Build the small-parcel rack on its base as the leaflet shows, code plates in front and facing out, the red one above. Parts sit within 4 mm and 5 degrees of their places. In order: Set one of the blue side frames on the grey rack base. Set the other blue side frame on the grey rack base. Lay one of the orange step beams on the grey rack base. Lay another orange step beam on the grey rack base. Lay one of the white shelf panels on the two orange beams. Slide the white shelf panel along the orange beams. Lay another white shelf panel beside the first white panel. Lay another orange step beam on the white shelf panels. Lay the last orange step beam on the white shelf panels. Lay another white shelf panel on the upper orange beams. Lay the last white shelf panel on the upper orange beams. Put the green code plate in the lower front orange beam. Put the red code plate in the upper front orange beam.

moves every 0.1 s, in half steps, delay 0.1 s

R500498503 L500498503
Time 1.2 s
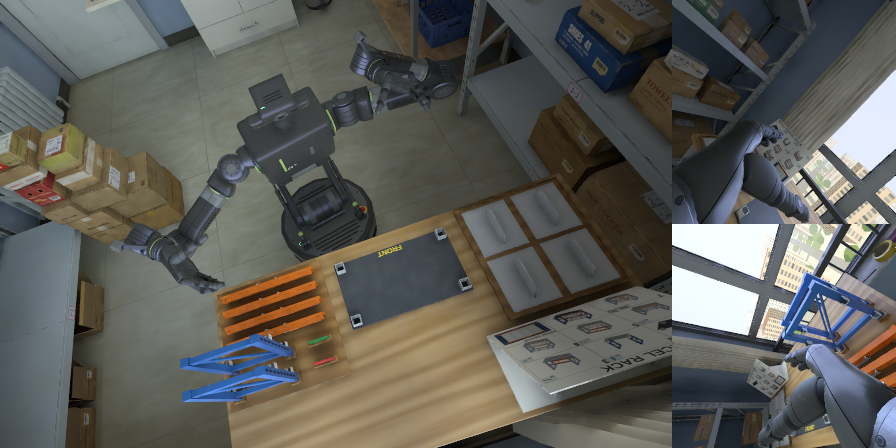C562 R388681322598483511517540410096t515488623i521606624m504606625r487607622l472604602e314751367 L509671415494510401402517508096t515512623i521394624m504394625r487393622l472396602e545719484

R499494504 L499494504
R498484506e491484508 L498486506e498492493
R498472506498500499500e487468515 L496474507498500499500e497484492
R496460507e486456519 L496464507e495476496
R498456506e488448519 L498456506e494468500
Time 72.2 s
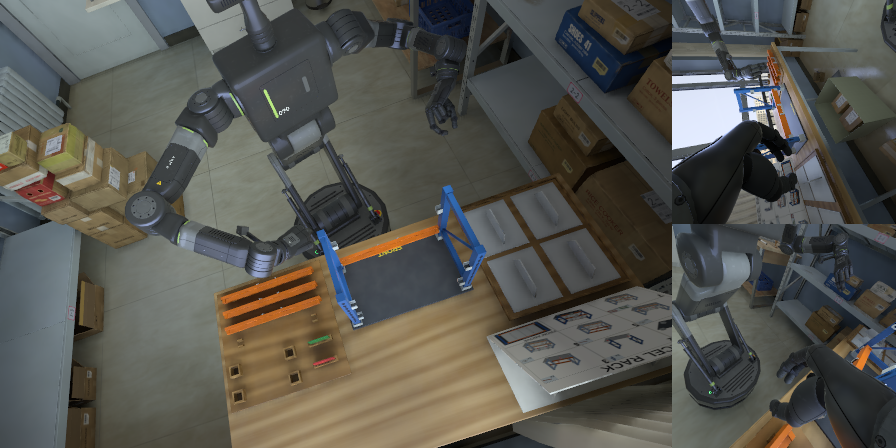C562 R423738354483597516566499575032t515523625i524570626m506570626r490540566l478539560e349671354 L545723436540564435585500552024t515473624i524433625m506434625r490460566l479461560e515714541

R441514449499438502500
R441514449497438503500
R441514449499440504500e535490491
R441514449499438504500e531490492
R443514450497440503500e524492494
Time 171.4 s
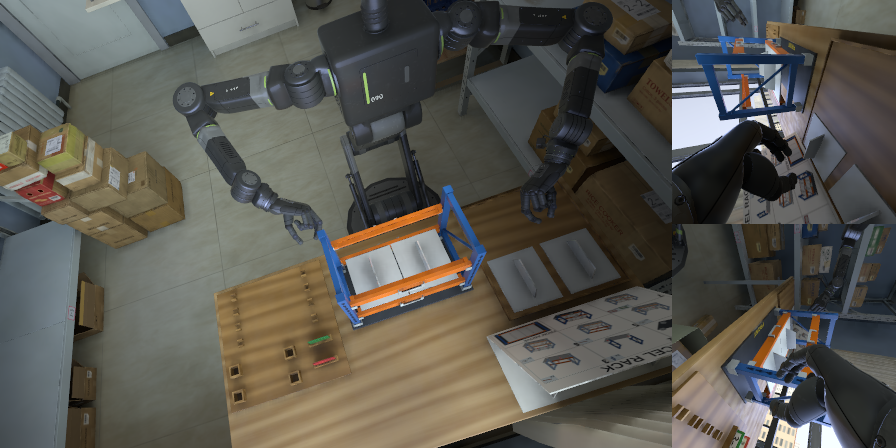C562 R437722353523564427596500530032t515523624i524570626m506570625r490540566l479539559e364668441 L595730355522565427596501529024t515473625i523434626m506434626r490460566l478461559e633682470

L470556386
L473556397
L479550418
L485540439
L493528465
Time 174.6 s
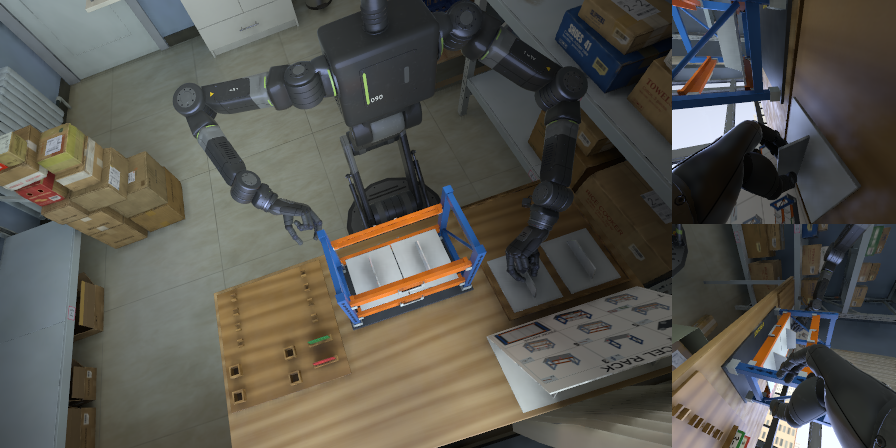C562 R437722352523564427596500530032t515523624i524570626m506570625r490540566l479539559e364669441 L586756327521564427596500528018t515470625i524437626m506437626r490460566l478461559e618702439

Lt500495500i500506500m500506500
Lt500495500i500506500m500506500
Lt500495500i500507500m500506500
Lt500495499i500507499m500500499
Lt500495500i499504499
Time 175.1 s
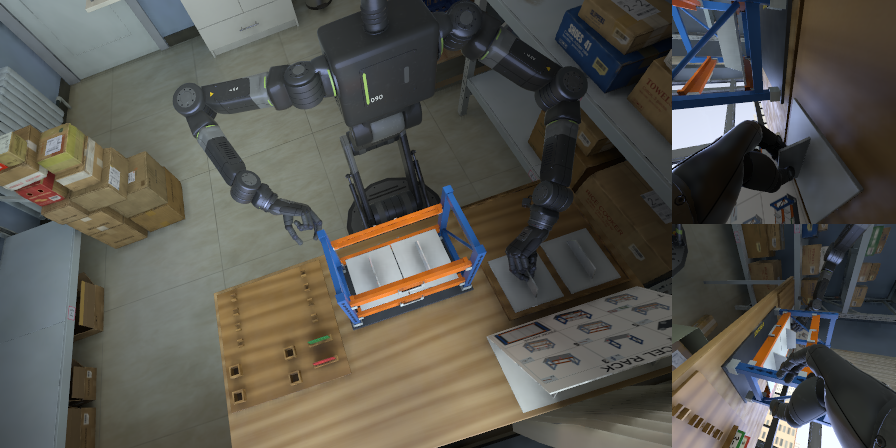C562 R437722352523564427596500530032t515523624i524570626m506570625r490540566l479539559e364669441 L586755327521564427596500528002t515463625i524446626m506445626r490460566l478461559e618702439

Lt500494498i499504498m500504498
Lt501488495i498507497m500508497r500500497l501499498
Lt502484493i497510496m499510496
Lm499508497r500500497l501499497
L502496501m499507497r500500497
L502492501i498508497r500500497l500500498
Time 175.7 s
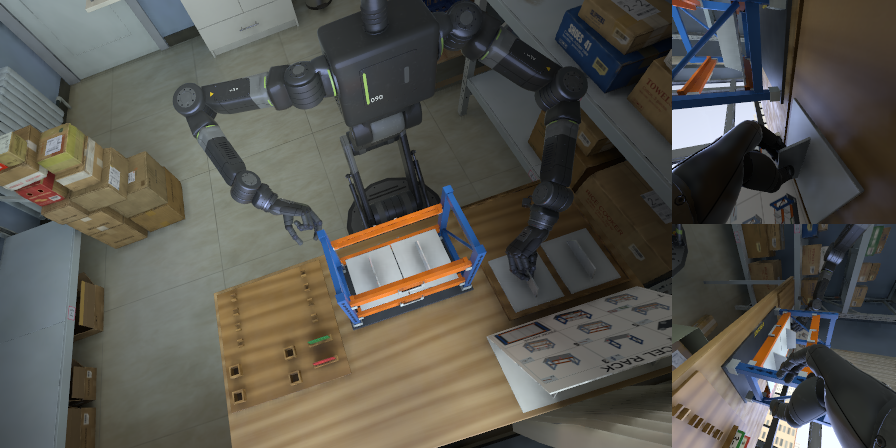C562 R437722352523564427596500530032t515523624i524570626m506570625r490540566l479539559e364669441 L586756327521564427596500528000t515461624i524447626m506447625r490460563l479460557e618702439

L501482498r500500497l500500498
L500470500
L499450502r500499497l500499498
L495432503
L486412504
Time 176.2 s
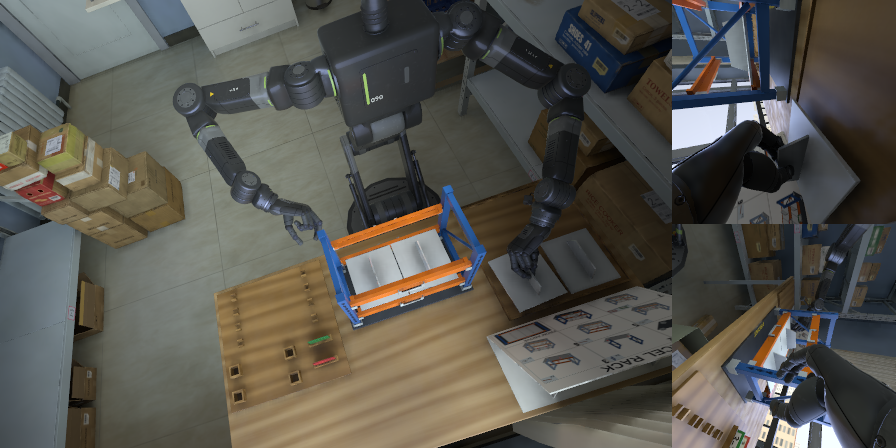C562 R437722352523564427595500530032t515523624i524570626m506570625r490540566l479539559e364669441 L586750327521564427596500528000t515461624i524447626m506447625r490460559l479460554e620699439

L478400507r500499498l500499498e520448499
L472390507
L468384509
L466382508t501485495r499499499
L466380508
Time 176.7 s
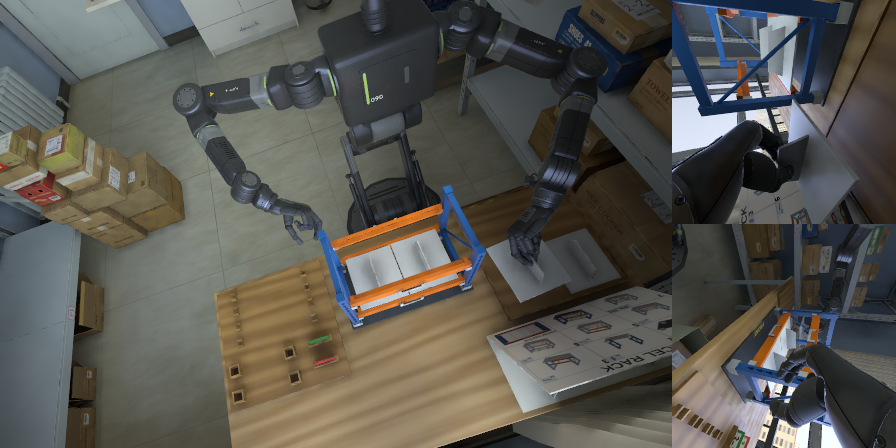C562 R437722352523564427596500530032t515523624i524570626m506570625r490540566l479539559e364668441 L580725329521564427596500528000t515461624i524447626m506447625r490458556l478458551e624687439

L465378509
L465380509e500448482
L465380509e496444475
L465382509e493446475
L458390511e487450470
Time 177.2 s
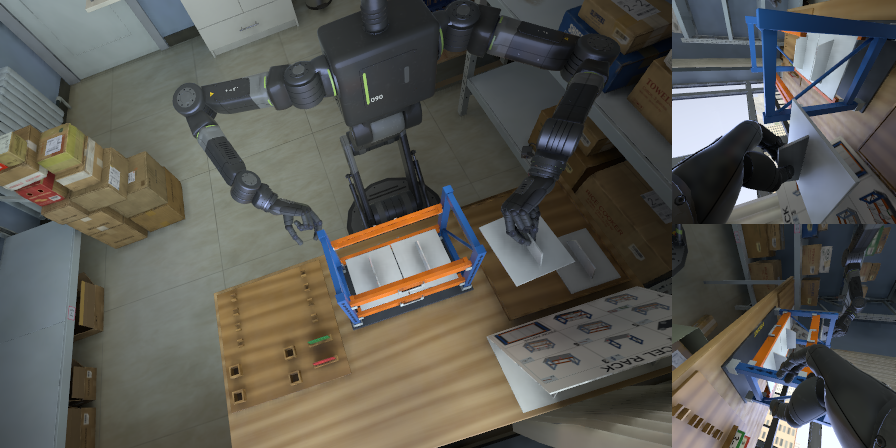C562 R437722352523564427596500530032t515523624i524570626m506570625r490540566l479539559e364668441 L571695331521564427596500528000t515461624i524447626m506447625r490458556l478458551e625675435

L447402515
L432428520
L415452521
L398474525
L388488527
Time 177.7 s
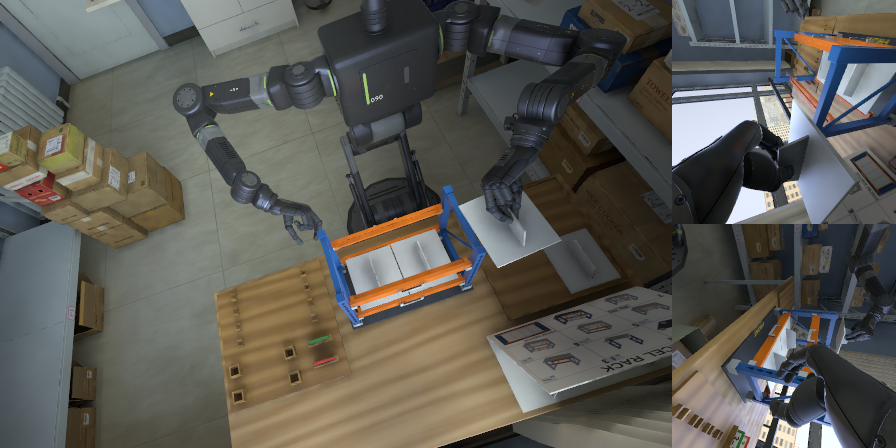C562 R437722352523564427596500530032t515523624i524570626m506570625r490540566l479539559e364668441 L555674335521565427596500528000t515461624i524447626m506447625r490458556l478458551e620665427

L383496530
L383498530e447480443
L389506530e443482444
L401518528
L424540523
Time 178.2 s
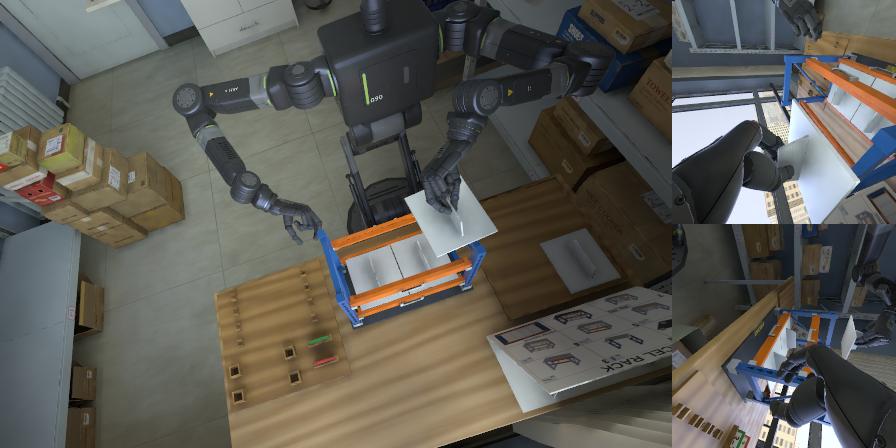C562 R437722352523564427596500530032t515523624i524570626m506570625r490540566l479539559e364668441 L526673342522564427596500528000t515461624i524447626m506447625r490458556l478458551e607660413

L450564515
L475582504
L492588493
L503578484
L508560478
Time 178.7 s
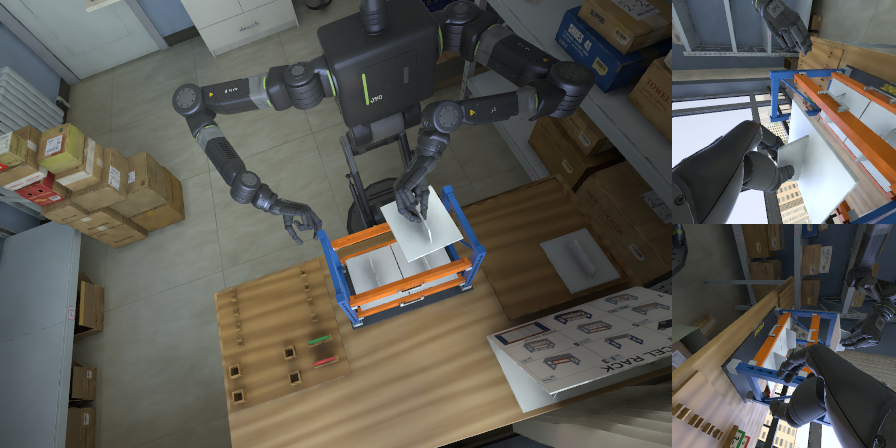C562 R437722352523564427595500530032t515523624i524570626m506570625r490540566l479539559e364668441 L514689344522564427596500528000t515461624i524447626m506447625r490458556l478458551e600669407

L510536480
L507518483
L505506488
L504500495
hold
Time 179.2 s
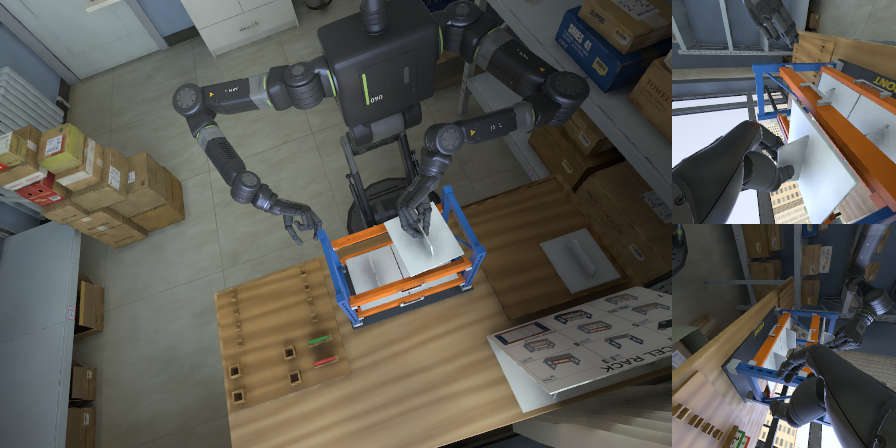C562 R437722352523564427595500530032t515523624i524570626m506570625r490540566l479539559e364669441 L515699339522564427596500528000t515461624i524447626m506447625r490458556l478458551e600676408

Lt500485494m500508496r500499500
hold
hold
L500498500503504497500
L498498496505506497500
L498498493508508497500
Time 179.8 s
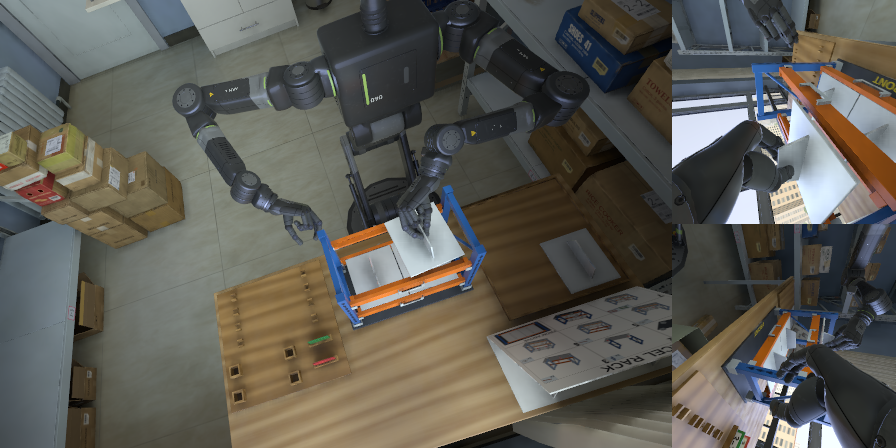C562 R437722352523564427595500530032t515523624i524570626m506570625r490540566l479539559e364669441 L515699339521565427596499527000t515461624i524447626m507447625r490457556l478458551e600675408

L498498493511508496500
L498504496508506497500
L500510497504504498500
L504510495498502499500
L507506492496502499500
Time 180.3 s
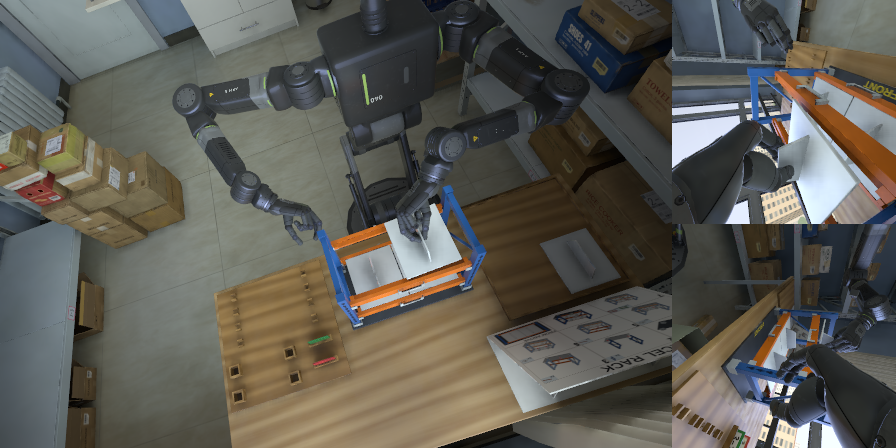C562 R437722352523564427596500530032t515523624i524570626m506570625r490540566l479539559e364669441 L514701338519569430598494521000t515461624i524447626m507447625r490457556l478458551e599673406

L507506495493500499500
L505508504489500501500
L505508507490500505500e512516511
L506508508494502510500e517516515
L510504506i499507497
